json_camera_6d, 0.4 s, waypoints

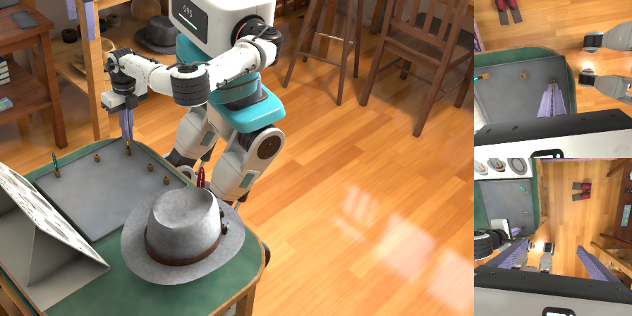R -446 -381 1614, -7 75 66, -56 -58 60, 128. L -329 -69 1689, -7 75 65, 71 -42 56, 2. Base. Camera 1164, 7 -75 -66
{"right": {"position": [-0.446, -0.381, 1.614], "rotation": [-0.828, 0.322, -0.458, -0.556, -0.577, 0.599], "gripper": 0.128}, "left": {"position": [-0.329, -0.069, 1.689], "rotation": [-0.699, -0.506, 0.505, 0.712, -0.421, 0.563], "gripper": 0.002}, "base": [0.000, 0.000, 0.000]}

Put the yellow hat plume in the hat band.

{"right": {"position": [-0.446, -0.381, 1.615], "rotation": [-0.828, 0.322, -0.458, -0.556, -0.577, 0.599], "gripper": 0.128}, "left": {"position": [-0.325, -0.091, 1.668], "rotation": [-0.699, -0.506, 0.505, 0.712, -0.421, 0.563], "gripper": 0.000}, "base": [0.000, 0.000, 0.000]}
